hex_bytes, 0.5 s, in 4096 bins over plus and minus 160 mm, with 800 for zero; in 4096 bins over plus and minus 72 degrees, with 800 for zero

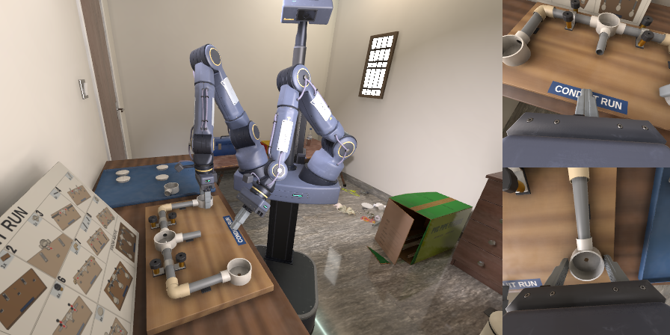R -160 441 764, 0 100 0, -40 0 91, 67. L -34 442 613, -57 72 -39, -57 -1 82, 0. Base. Camera 478, 1 36 93, 100 -4 0

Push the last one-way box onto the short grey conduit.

82783E58D7FF7FE8855617FE7FE7FD800800800FF0800800800
